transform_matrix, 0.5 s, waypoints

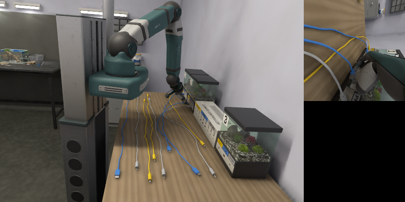R 367 450 34, 65 6 -76, -21 97 -11, 5, tips 18 32 108, 19 58 109, 7 45 62. Base. Camera 278 -789 491, -10 93 -35, 99 14 8
matrix: -0.728 -0.212 0.652 0.367 -0.233 0.971 0.055 0.450 -0.645 -0.112 -0.756 0.034; gripper: 0.005; thumb: 0.018 0.032 0.108; index: 0.019 0.058 0.109; middle: 0.007 0.045 0.062
base: 0.000 0.000 0.000

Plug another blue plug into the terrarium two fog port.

matrix: -0.733 -0.195 0.652 0.375 -0.208 0.976 0.058 0.451 -0.648 -0.093 -0.756 0.033; gripper: 0.000; thumb: 0.017 0.042 0.101; index: 0.021 0.042 0.099
